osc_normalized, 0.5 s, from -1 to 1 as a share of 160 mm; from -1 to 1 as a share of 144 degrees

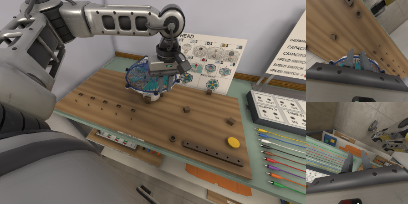R 209 -365 262, 1 -1 -100, -76 65 -1, 25. L 407 180 198, 0 0 -100, -66 75 0, 19. Base. Head 32 47. Camera 107 43 476, 58 36 -73, 53 -85 0

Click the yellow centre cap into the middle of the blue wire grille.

[0.000, 0.000, 0.000, 0.000, 0.000, 0.000, 0.55, 0.086, -0.724, -0.311, -0.001, 0.000, -0.003, -0.15, 0.000, 0.000, 0.000, 0.000, 0.000]
